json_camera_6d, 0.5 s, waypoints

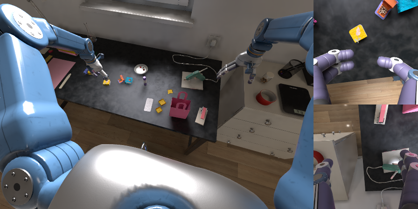R 383 -131 639, 0 49 87, -96 -25 14, 126, tips 0 -75 146, 12 74 147, -12 74 147. L -348 -171 818, -1 43 90, 86 47 -22, 40, tips 0 29 130, 12 -28 131, -12 -28 131. Camera 1492, -1 -49 -87
{"right": {"position": [0.383, -0.131, 0.639], "rotation": [-0.285, 0.835, -0.470, -0.959, -0.246, 0.144], "gripper": 0.126, "thumb": [0.000, -0.075, 0.146], "index": [0.012, 0.074, 0.147], "middle": [-0.012, 0.074, 0.147]}, "left": {"position": [-0.348, -0.171, 0.818], "rotation": [0.517, -0.769, 0.375, 0.856, 0.469, -0.218], "gripper": 0.040, "thumb": [0.000, 0.029, 0.130], "index": [0.012, -0.028, 0.131], "middle": [-0.012, -0.028, 0.131]}}

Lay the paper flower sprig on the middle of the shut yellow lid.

{"right": {"position": [0.384, -0.131, 0.640], "rotation": [-0.285, 0.837, -0.468, -0.959, -0.246, 0.143], "gripper": 0.126, "thumb": [0.000, -0.075, 0.146], "index": [0.012, 0.074, 0.147], "middle": [-0.012, 0.074, 0.147]}, "left": {"position": [-0.347, -0.169, 0.809], "rotation": [0.519, -0.766, 0.379, 0.855, 0.468, -0.223], "gripper": 0.040, "thumb": [0.000, 0.029, 0.130], "index": [0.012, -0.028, 0.131], "middle": [-0.012, -0.028, 0.131]}}
